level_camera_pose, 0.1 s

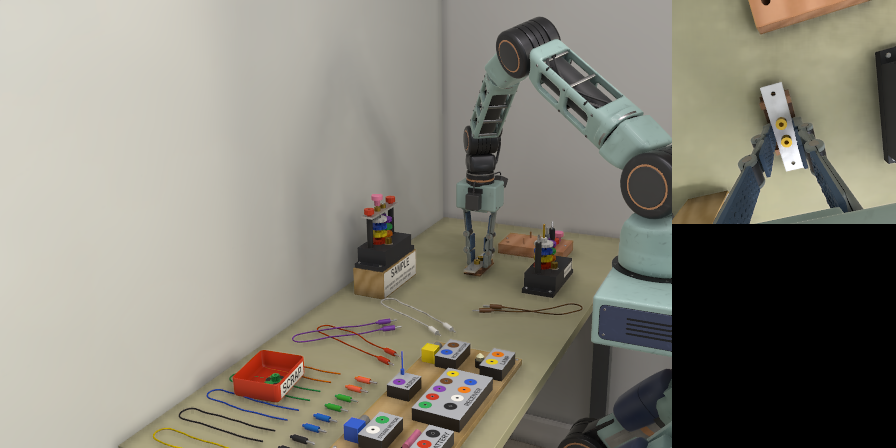R 304 661 1746, -1 100 0, 86 1 -51, 26. Base. Camera 1358, -1 31 95, 100 5 0
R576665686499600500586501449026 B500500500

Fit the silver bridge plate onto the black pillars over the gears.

R577660686499600501586501449017
